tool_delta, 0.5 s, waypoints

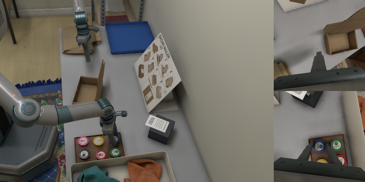R -3 1284 809, 22 97 -2, -9 0 -100, 54. L -196 1181 1300, 15 95 -27, -11 -26 -96, 0. Base. Camera 2092, 7 74 67, 100 -9 0

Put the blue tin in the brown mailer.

R475487442500500500495 B500500500
